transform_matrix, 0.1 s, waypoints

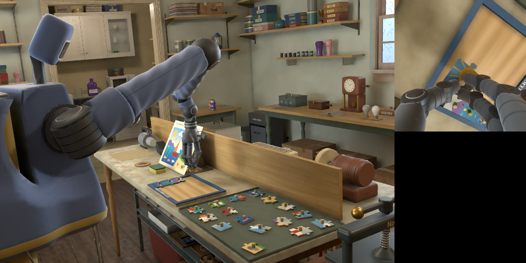R 771 146 115, -4 -2 -100, -95 -31 4, 0, tips 0 -12 177, 15 14 178, -15 6 177. Base. Camera -372 -1386 656, 60 78 -20, 78 -62 -8
matrix: 0.312 -0.949 -0.038 0.771 -0.950 -0.311 -0.016 0.146 0.003 0.041 -0.999 0.115; gripper: 0.000; thumb: 0.000 -0.012 0.177; index: 0.015 0.014 0.178; middle: -0.015 0.006 0.177
base: 0.000 0.000 0.000

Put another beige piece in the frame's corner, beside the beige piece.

matrix: 0.374 -0.927 -0.027 0.790 -0.927 -0.374 -0.012 0.217 0.001 0.030 -1.000 0.083; thumb: 0.000 -0.008 0.175; index: 0.015 0.008 0.176
